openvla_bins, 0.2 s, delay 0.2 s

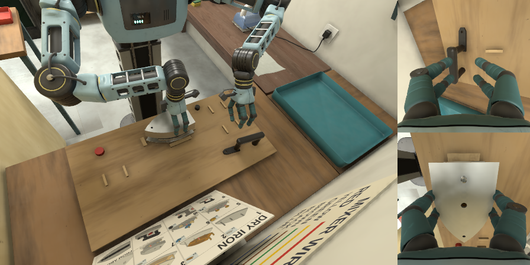R -93 -48 753, -12 53 84, 49 77 -41, 93, tips 19 -54 131, 19 55 132, -19 54 132, -19 -54 132. L 158 -45 742, 5 84 54, -38 -49 78, 38, tips 19 27 131, 19 -27 131, -19 -27 131, -19 27 131. Base. Camera 1507, 13 -54 -83

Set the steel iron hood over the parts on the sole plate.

128 131 132 128 128 128 179 128 128 128 128 128 128 128 128 128 128 128 128 128 128 128 128 128 128 86 128 128 128 128 128 128 128 128 128 128 128 128 128 128 128
